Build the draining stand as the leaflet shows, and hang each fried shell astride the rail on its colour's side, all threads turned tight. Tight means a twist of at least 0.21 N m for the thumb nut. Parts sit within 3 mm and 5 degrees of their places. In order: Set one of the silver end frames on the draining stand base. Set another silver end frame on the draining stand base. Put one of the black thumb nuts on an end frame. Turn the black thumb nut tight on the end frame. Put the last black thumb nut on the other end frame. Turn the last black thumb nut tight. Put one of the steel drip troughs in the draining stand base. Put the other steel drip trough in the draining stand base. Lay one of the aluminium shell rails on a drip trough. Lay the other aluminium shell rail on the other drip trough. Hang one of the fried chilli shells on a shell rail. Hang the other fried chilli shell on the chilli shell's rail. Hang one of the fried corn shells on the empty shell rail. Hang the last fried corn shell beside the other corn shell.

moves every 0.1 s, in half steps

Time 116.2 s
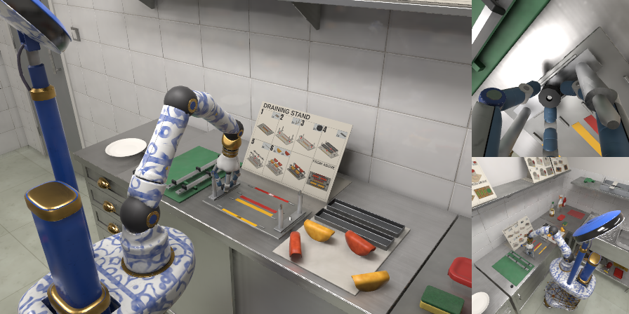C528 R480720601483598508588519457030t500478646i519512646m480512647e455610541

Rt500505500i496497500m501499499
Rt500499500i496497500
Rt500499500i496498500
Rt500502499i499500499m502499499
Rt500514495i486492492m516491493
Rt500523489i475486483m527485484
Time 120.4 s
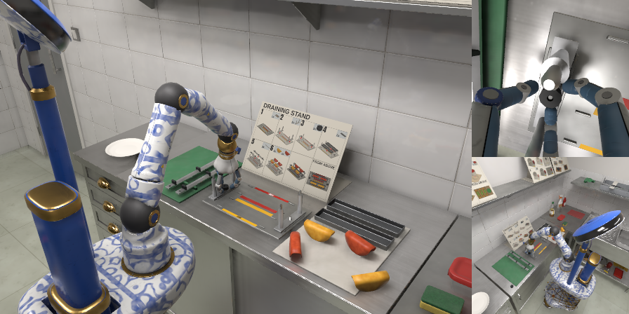C528 R480720601490598516551519416037t500474646i523513647m477514646e449607540

R502498501500494500500
R502500501500486500500
R500500500500472500500
R501500498500458500500
R502500501500448500500
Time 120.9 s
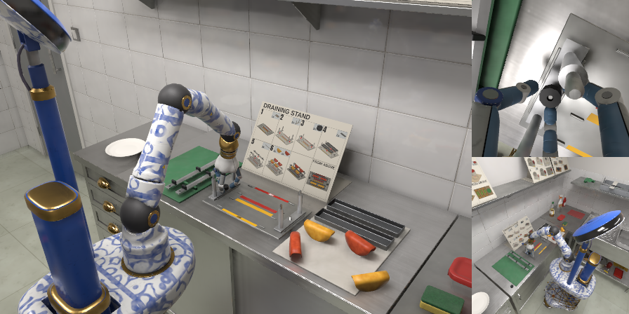C528 R480720601487598514570519431037t500474646i523513647m477513647e451608540

R502500501500444500500
R502500501500450500500
R501498498500464500500
R500500500500480500500
R500500500
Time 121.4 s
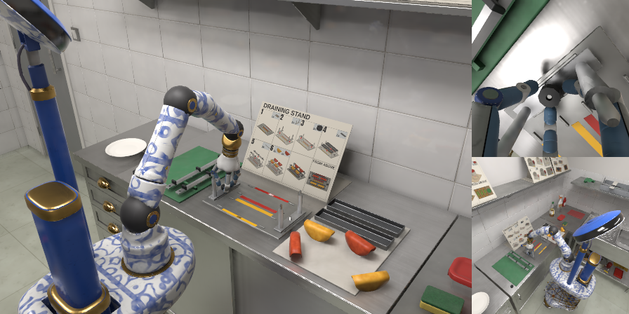C528 R480720601483598508588519457037t500474646i523513647m477513647e454610541

hold
hold
Rt500504500i496497500m504498500
hold
Rt500504500i495497500m504497500
Rt500504501i495498500m504497500
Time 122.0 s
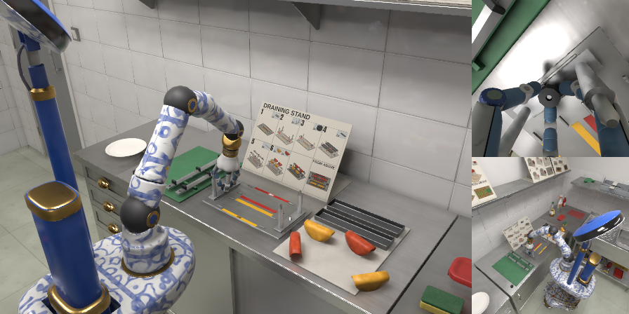C528 R480720601483598508588519457028t500478646i518510647m480511647e455610541

Rt500504501i495498500m505497500
Rt500499500i498499500m500500499
Rt500511494i485491492m515491492
Rt500523487i472484480m529483480
Rt500525486i471483478m530482479
Rt500522489i474486482m527484482
Rt500521489
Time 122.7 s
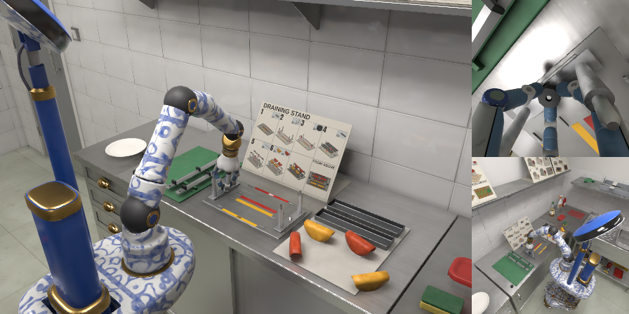C528 R481721601483598508588519457022t500481646i516508646m482510646e455610542

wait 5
R500498500502504501500
R500498500502514501500
R498498499500520500500
R498498499500522500500
R498498499500522500500
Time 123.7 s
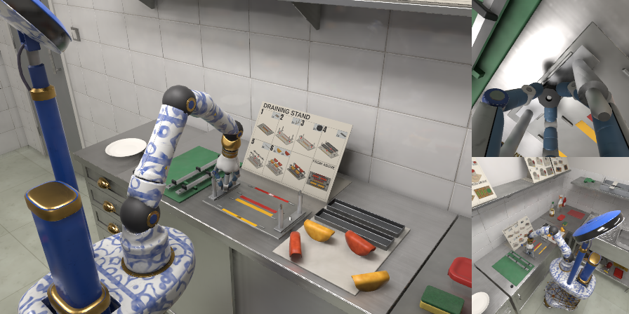C528 R481721601484598510582519447022t500481646i516508646m483511646e453609541

R498498499500522500500i473487483m526483483
R498498499500522500500
R498498499502522501500t500524487i470486479m529481479
R498498499502522501500t500526484i467484475m532479475
R498498499500524500500t500529482i465482471m535478471
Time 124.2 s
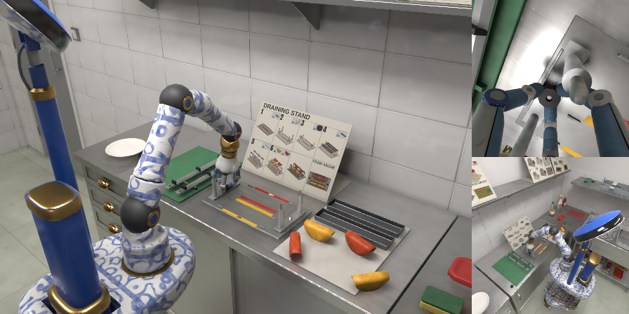C528 R481721601487598514570519431022t500481646i515509646m482510646e452608541

R498498499500524500500t500524486i470485478m530480478
R498498499500522500500t500523487i470485479m529481479
R498498499502522501500t500526485i467484475m532479475
R498498499502522501500t500528482i465482471m535477471
R498498499500518500500
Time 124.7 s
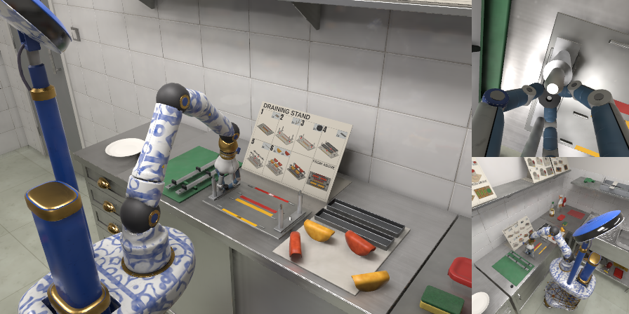C528 R481721601489598516556519419022t500481646i515508646m482510646e449607540

hold
Ri465483472
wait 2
Rt500515493i480490489m520487489
Rt500499500i500499500m501500500
Ri501500500m499500500
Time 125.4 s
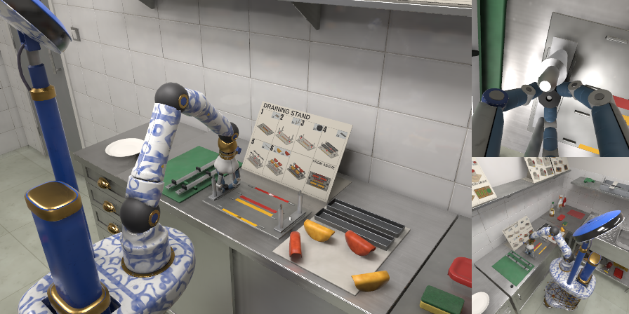C528 R481720601490598516551519416025t500480646i517509646m481511647e449607540

Rt500499500i501500500m499500500
Rt500499499i501500499m499500499
Rt500498499i501501499m498501499
Rt500497500i502501499m497502500
Rt500498500m498501500
hold
Rt500499500i503502500
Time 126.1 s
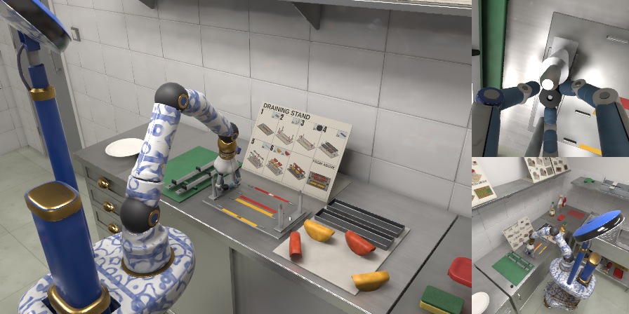C528 R480720601490598516551519416032t500476645i520511646m478513646e449607540

R500500500500494500500t500498501i503502501
R500500500500486500500m499500501
R502498501500472500500
R502498501498456499500
R502500501498448499500t500499500
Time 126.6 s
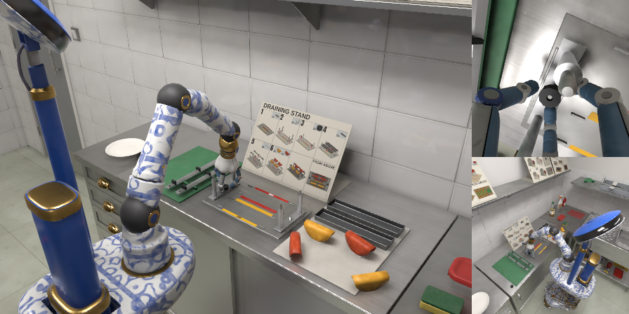C528 R480720601488598514567519428036t500474646i522513646m477513647e451608541

R502500501500446500500
R503500500502452501500
R500500500502466501500
R500500500500480500500
R500500500
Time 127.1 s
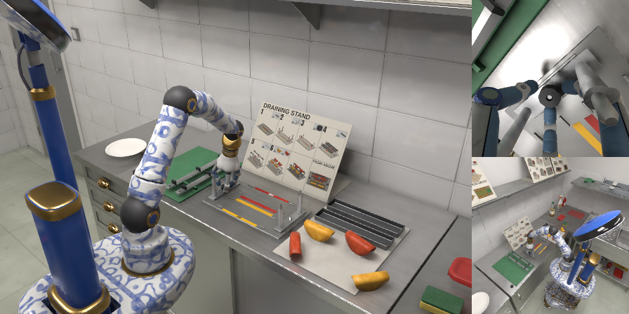C528 R480720601483598509588519457037t500473646i522513646m477513647e454610542

hold
hold
Rt500504500i496498500m505497499
hold
Rt500504500i496498500m505498500
Rt500504500i496498500m500501500
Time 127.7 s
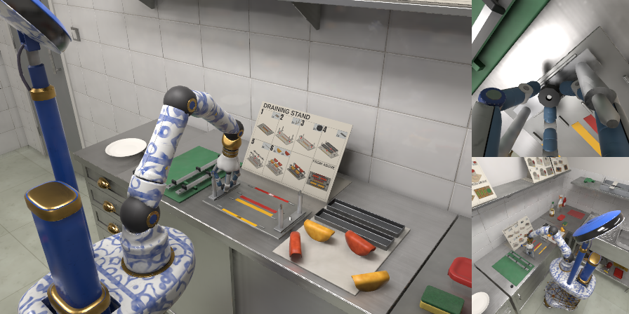C528 R480720601483598508588519457029t500477646i519511646m480511647e454610542

Rt500504500i496498500
Rt500499500i496497500
Rt500505498i494496497m507495497
Rt500516492i481488488m521487489
Rt500519491i479487486m523487487
Rt500521490i476486484m524486485
Rt500522488i475485482m525484483
Rt500522488i474484482m526484483
Rt500523488i474484481m526483483
Rt500523487i473483480m527483482
Rt500524487m527482481
Rt500524486i472483479
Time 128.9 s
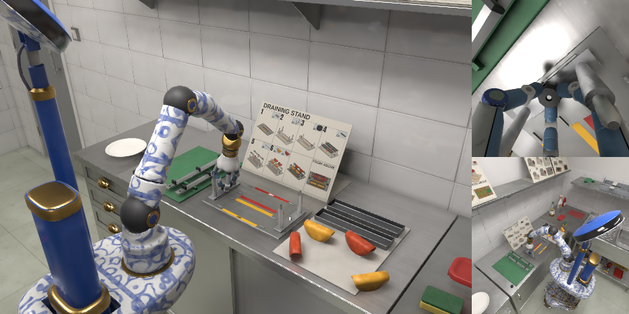C528 R480721601483598508588519457022t500480646i515509646m483511645e454610542

R500498500502504501500t500525486i472482478m528481480
R500498500502514501500t500526485m529481479
R500498500500520500500i471481477
R498498499500522500500m530480478
R498498499500522500500t500527484i470481476m530480477
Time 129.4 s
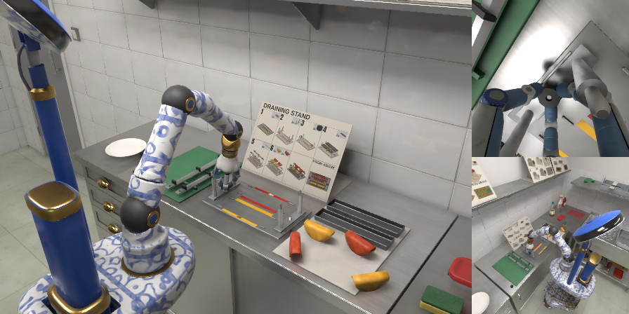C528 R480721601485598511582519445022t500480646i515509645m483511645e453609541

R500498500500524503500i469480475m531479477
R500498500500524503500t500529482i467480472m532478474
R500498500500522500500i467479472
R498498499500522500500
R497498500500522500500
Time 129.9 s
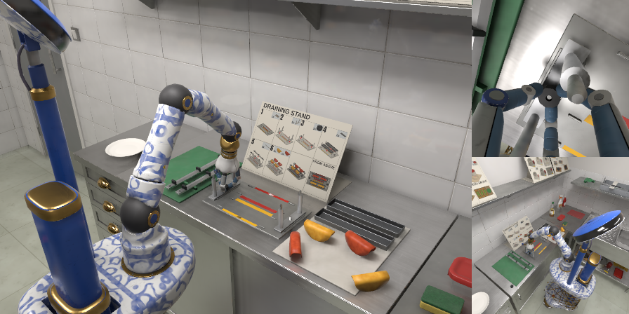C528 R481721601487598514568519430022t500480646i515508645m483511645e451608541

R499498502500522500500
R499498502500522500500
R499498502502524501500
R500498500502524501500
R499498502500518500500m531476474
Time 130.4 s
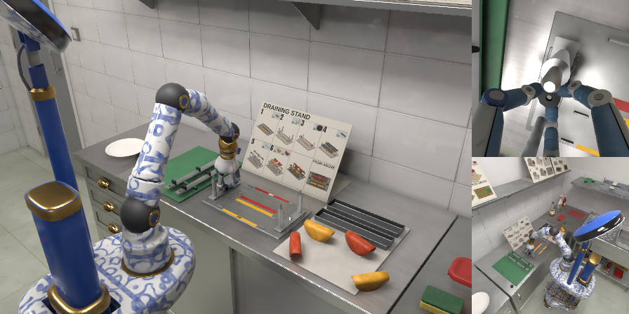C528 R480721601489598516554519418022t500480646i515508645m484512645e449607541

R499498502
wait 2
Rt500516493i481488489m517487490
Rt500499500i499500500m501500500
Ri501500500m499500500
Rt500499500i501500500m499500500
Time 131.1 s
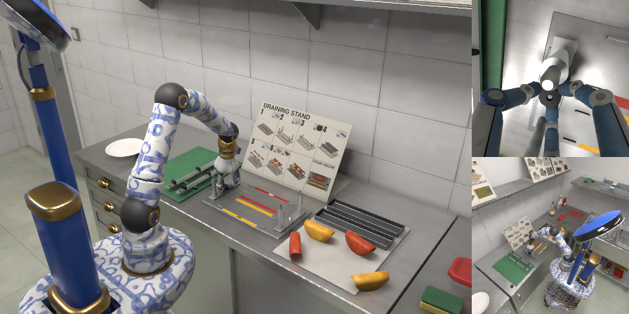C528 R480720601490598516551519416027t500478646i518510646m482514646e448607541

Rt500498499i501500499m499500499
Ri501500499m498500499
Rt500497499i502501499m498500499
Rt500498501m498500500
R500500500500496500500
R500500500500486500500
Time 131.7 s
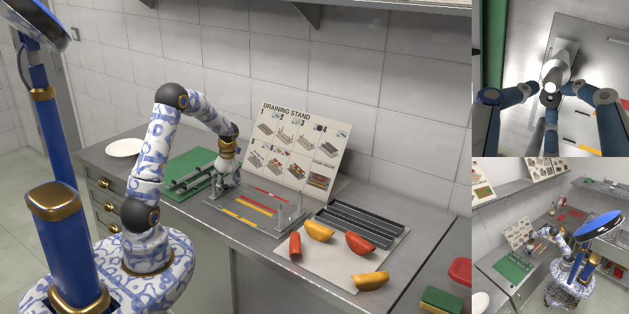C528 R480720601490598516552519417032t500475646i519511645m479514645e449607541

R500498500500472500500i502501501
R500498500500456500500t500499500i503502501m499499501
R503500500500448500500m498499501
R502502501500446500500e526510500
R502500501500452500500t500499500
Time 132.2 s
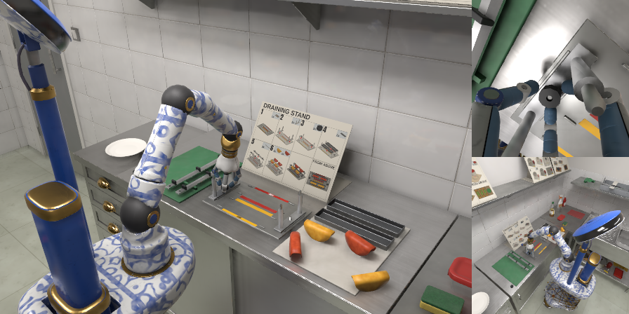C528 R480720601484598510582519446035t500474646i522512646m478513646e453609541

R500498500500464500500
R500500500500480500500
hold
hold
hold
Rt500504500i496498500m504498500
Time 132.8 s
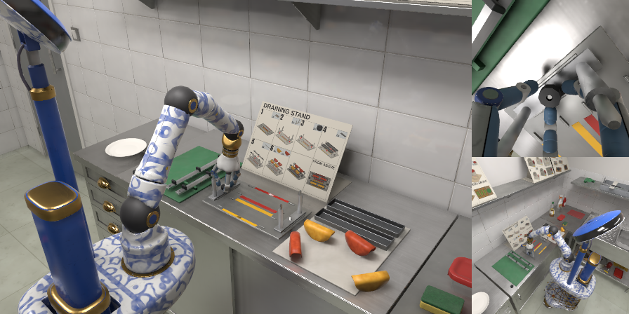C528 R480720601483598508588519457036t500474646i522513646m478513646e455610541

hold
Rt500504500i496498500m504498500
Rt500504500i496498500m504498500
Rt500499500i496498500m499500500
Rt500499500i496498500m499500500
Rt500507498i494496497m508495497
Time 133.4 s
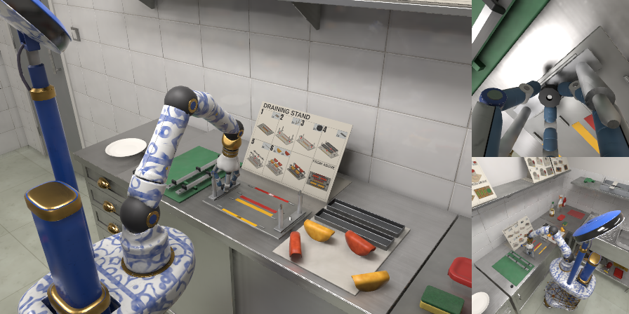C528 R480720601483598508588519457028t500477647i517510647m480512647e455610541

Rt500517493i482489489m521488489
Rt500521490i477487484m526486484
Rt500522489i474485482m528484482
Rt500523488i473485481m529484481
Rt500525485i470483477m532482477
Rt500528483i467481473m535480473
Rt500529482i466481472m536480471
Rm537480471
hold
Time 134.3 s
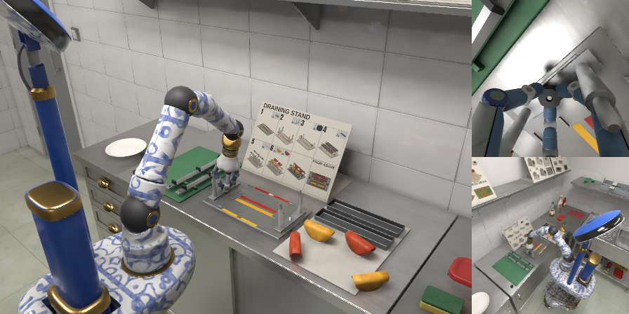C528 R480721601483598508588519457022t500481646i514508645m482510646e455610542

R501498498502504501500
R501498498502512501500
R500498497502518501500
R500498497500522500500
R501498498500522500500
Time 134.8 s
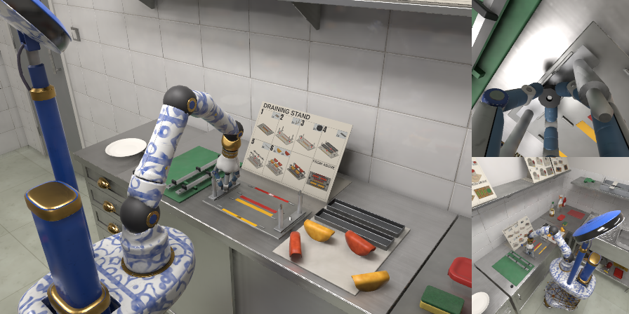C528 R480721601484598510582519447022t500481646i516506645m484511646e454609541

R500496500500522500500i465484472m534478472
R500496500502522501500t500524487i469489479m528481479
R500496500502522501500t500523487i469490480m527480480
R500496500501524498500t500526485i465489476m530478476
R500498500501524498500t500528482i462487471m532475472
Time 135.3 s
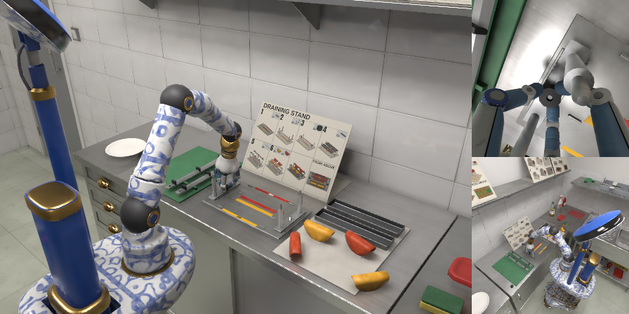C528 R480721601486598513570519431022t500481646i517505646m485513645e452608540

R500498500500522500500i462488471
R501496498502522501500t500527483m531474473
R501496498502524501500i461489471
R500496500500524500500
R500496500500518500500t501527483i460490471m530472473
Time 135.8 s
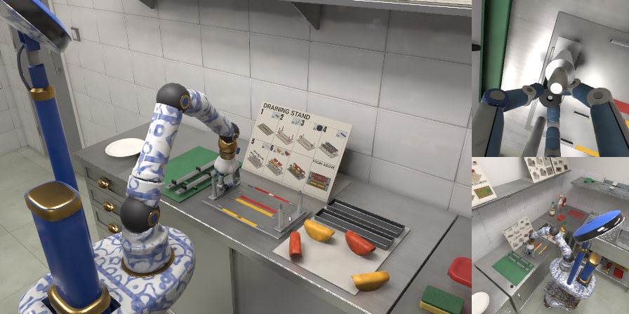C528 R480721601490598516554519418021t500482645i517505646m486514645e449607540

hold
hold
Rt501527483i460491470m529471472
hold
Rt501527483i459492470m529470472
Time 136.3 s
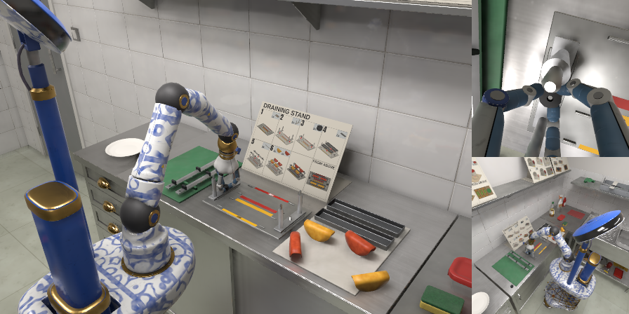C528 R480721601490598516552519417021t500482645i517505645m485514645e449607540

R501496498
hold
Rt501527483i459493470m529470472
hold
Rt501527483i458494470m529469472
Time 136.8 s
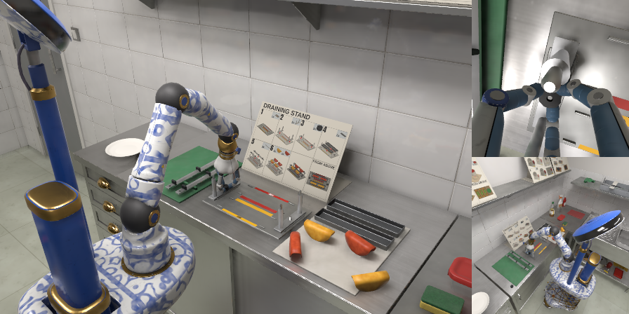C528 R480721601490598516552519417021t500482645i516506646m485513645e449607540

Rt501515493i477492487m518484488
Rt500501500i500499500m501500500
Rt500499500i501500500m500501500
Rt500499500i501501500m499500500
Rt500499499i500501499m499500499
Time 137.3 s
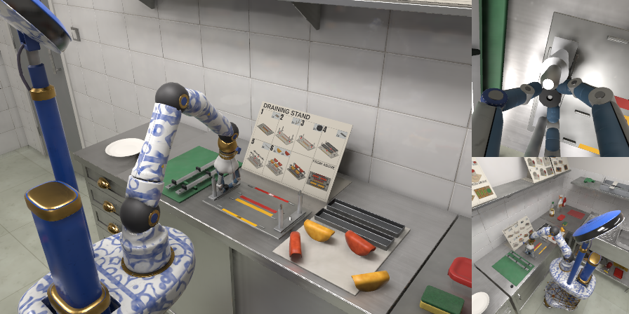C528 R480720601490598516551519416027t500479646i519506646m483515646e449607540

R500498500t500498499i501502499m498500499
Rt500497499i502503499m497501499
Rt500498500i502502500m498501500
Ri503503501m498500501
Rt500499501i502503501m498499501
Rt500498501i502503501m498498501
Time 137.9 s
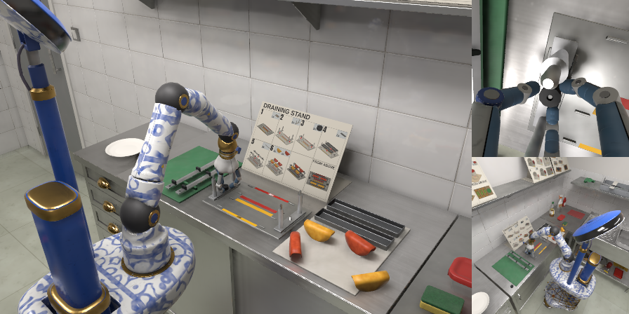C528 R480720601490598516551519416033t500476646i522510646m479515646e449607540

Rm498498501
Ri501502500
Rt500499500
hold
hold
hold
R500502500
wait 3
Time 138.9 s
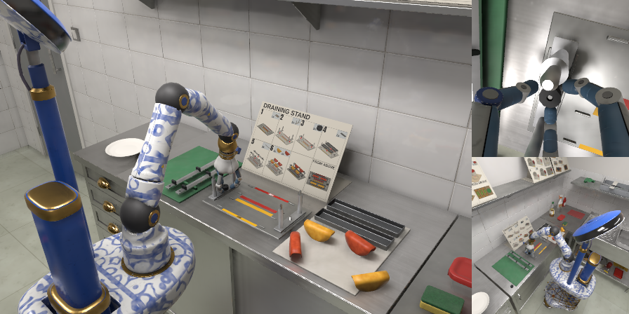C528 R480720601490598516551519416037t500474646i523513646m477513647e449607540

R500500500500492500500
R500500500500480500500
R503500500498464499500
R502500501498452499500
R502500501500446500500
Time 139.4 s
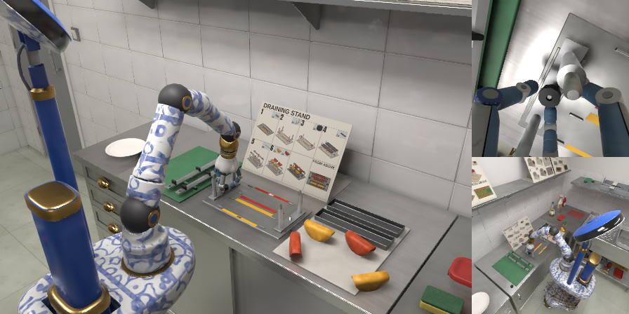C528 R481720601487598513570518431037t500474646i523513646m477513647e451608541

R502500501502446501500
R503500500502458501500
R500500500500474500500
R500500500500486500500
hold
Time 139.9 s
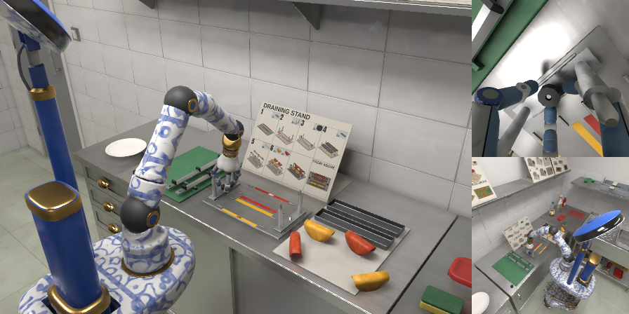C528 R481721601483598508588519457037t500474646i523513646m477513647e455610541

hold
hold
Rt500504500i496498500m505497499
hold
Rt500504500i496498500m505497500
Rt500504500i496498500m499500500
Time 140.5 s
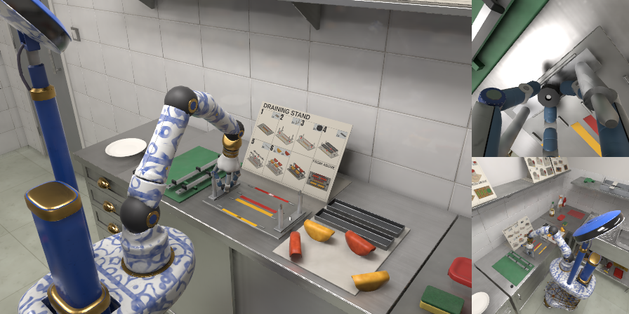C528 R481721601483598509588519457030t500477646i520511646m481511646e455610541

Rt500499500i496498500m499500500
Ri496498500
Ri496498500
Rt500506498i494496497m507496497
Rt500516493i483490489m519489490
Rt500520491i477487485m524486486
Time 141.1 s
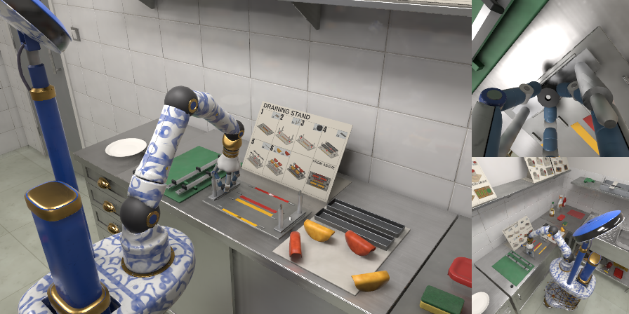C528 R481721601483598509588519457023t500479646i515509646m482510646e455610541

Rt500521489i475485482m526485483
Rm525485484
Rm524485484
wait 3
R498498499500506500500
R498498499500514500500
R498498499500520500500
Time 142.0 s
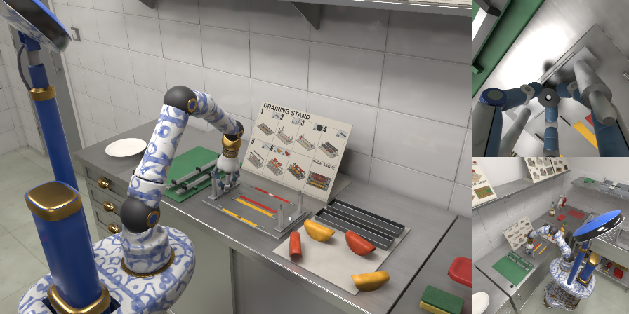C528 R481721601484598509586519452022t500479646i515508645m484511645e454610541

R500498500500522500500t500522489i473485481m525482483
R500498500502524501500t500525486i470484477m527480479
R500498500502524501500t500528484i466483473m529478476
R500498500500520500500t500529482i464483471m529476474
R502496501500514500500m527475475
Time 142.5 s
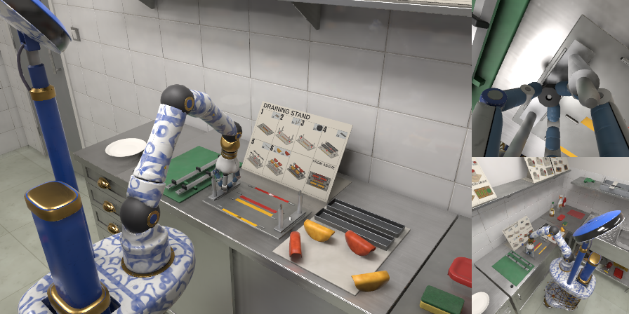C528 R480721601486598512575519437022t500479646i516506645m487513644e453609541

R502496501500510500500i464485472m526475476
R502496501500510500500
R502496501500510500500i463485471m526474476
R500500500500498500500
hold
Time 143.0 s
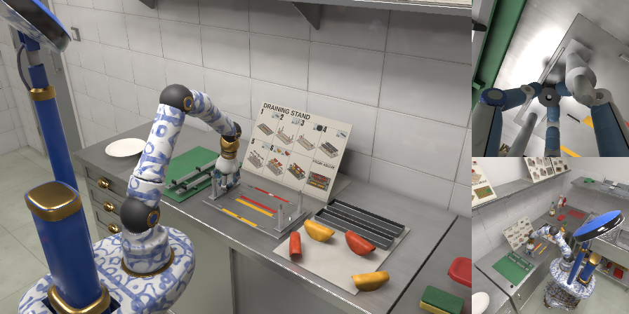C528 R480721601486598513574519435022t500479645i516507645m487512644e452608541

Rt501529483i463485472m525473476
hold
Rt501529482i463485471
Rt500516492i479491488m516487490
Rt500501500i499500500m501500500
Rt500499500i501500500m499500500
Rt500499500i500501500m499500500
Rt500498499i500501499m498500499
Rt500498500i501501500m498500500
Rt500498500i501501500m498500500
Rt500499500i501501500m498500500
Rt500501500m499500500
hold
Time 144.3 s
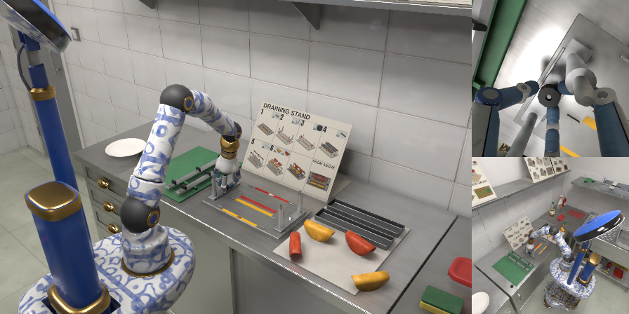C528 R480721601486598513574519435030t500475646i520509646m483514645e452608541

Rt500500501i503503500m497499501
Ri503504500m496499501
Rt500498500
R500490500t500496500i504503501m495501501
R500476500i503503501
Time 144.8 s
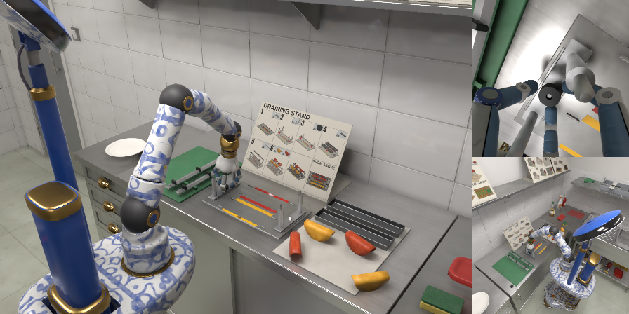C528 R480719601486598513574519435038t500473646i524513646m478514646e452608540

R500458500
R500438500
R497422500m499500500
R494416501
R484422507500496500500
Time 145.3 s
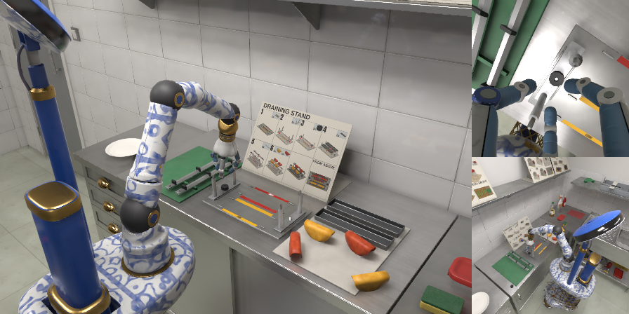C528 R480701601486598513574519435041t500471647i525515647m475514646e447603534

R463432517500492500500
R451450522501478498500
R448470523505456494500
R450486524505440491500
R451494522506434489500
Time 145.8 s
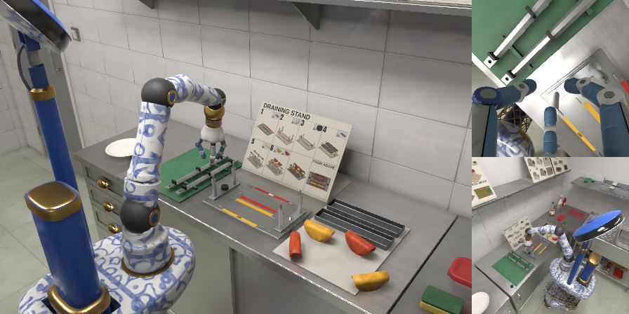C528 R469692606487598512590516460042t500471647i525515647m475514646e442600532

R451500522508434491500
R453502521506434492500
R453506521506434492500
R453508521505436491500
R453510521505436491500
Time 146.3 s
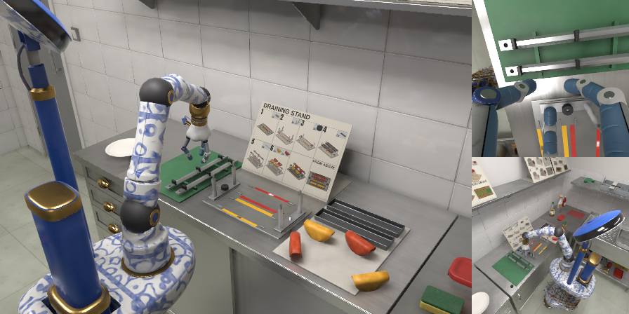C528 R455693613489599509596508525042t500471647i525515647m475514646e440601534

R453510521506436492500
R453512521506434492500
R454512522506436492500
R454512522503434493500
R455512521503434493500
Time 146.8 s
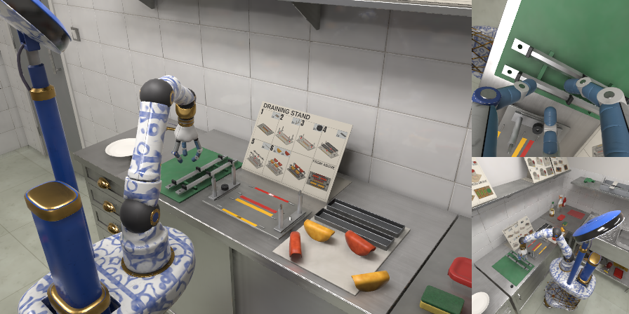C528 R442697618491599507565500576042t500471647i525515647m475514646e439603538

R454512519505434494500
R455512521505436494500
R455512521503434493500
R455512521503434493500
R455512521502436494500
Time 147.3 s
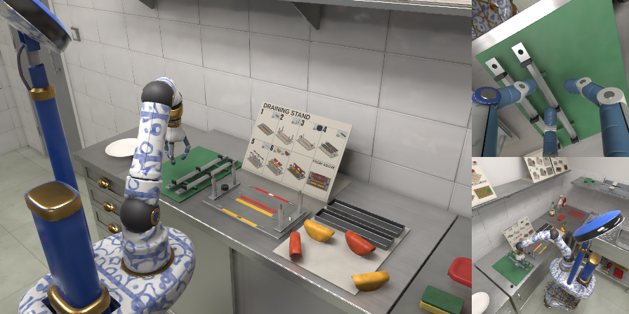C528 R431700624493600506509495599042t500471647i525515647m475514646e438606544

R455512518502436494500
R457512519504434495500
R454512519504434495500
R455512521502434494500
R454512522502434494500
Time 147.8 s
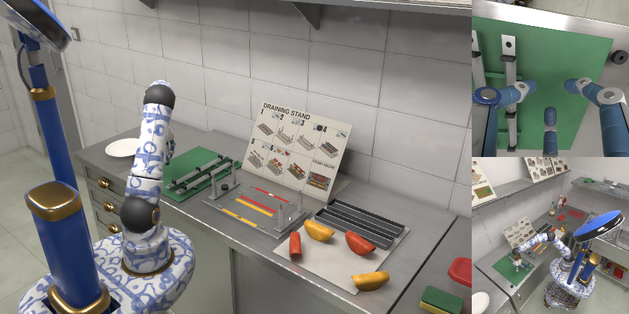C528 R420703629495600504456494590042t500471647i525515647m475514646e438611551

R453512521501436496500
R453514521501436496500
R451514522501434496500
R450514521501434496500
R448514523503434497500
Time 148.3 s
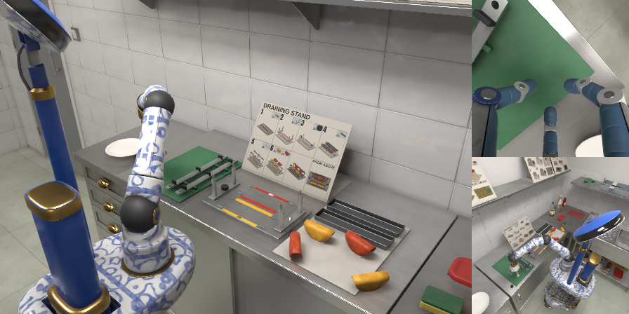C528 R406707635498600502410497543042t500471647i525515647m475514646e435619560

R446516523501434498500
R444518525500434497500
R443520526500436497500
R443522526500438497500
R444524525501442498500
